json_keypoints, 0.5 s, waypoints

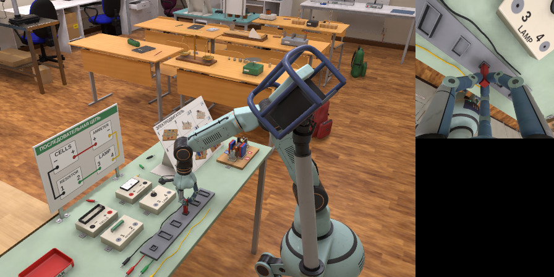R 415 209 81, 0 -1 -100, 18 -98 1, 10, tips 0 -13 145, 10 6 145, -13 8 145. Base. Camera -204 1185 1054, 40 -76 -51, -88 -47 1
{"arm": {"points": [415.1, 210.8, 201.0, 412.0, 223.9, 80.9, 417.6, 194.3, 81.3], "thumb": [0.0, -12.7, 144.9], "index": [10.3, 5.6, 144.8], "middle": [-12.7, 7.6, 145.1]}, "base": [0.0, 0.0, 0.000]}

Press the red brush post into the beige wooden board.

{"arm": {"points": [415.3, 209.3, 237.1, 413.1, 217.5, 117.0, 416.9, 197.9, 117.2], "thumb": [0.0, 4.1, 134.9], "index": [-11.9, -5.9, 128.7], "middle": [10.0, -5.6, 128.7]}}
